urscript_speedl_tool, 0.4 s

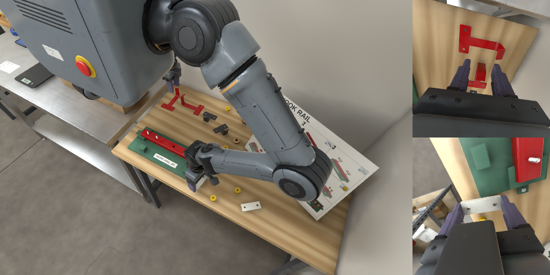R -35 858 407, 0 100 0, 60 0 80, 75. L -171 803 902, 0 100 0, 47 0 88, 42. Base. Camera 917, -1 81 59, 100 1 0

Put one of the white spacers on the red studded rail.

speedl(in_tool([0.150, 0.024, -0.045, 0.00, 0.00, 0.66]), a=5) # right
rq_move(79) # right
speedl(in_tool([0.000, 0.000, 0.000, 0.00, 0.00, 0.00]), a=5) # left
rq_move(140) # left
set_base([0.000, 0.000, 0.000])
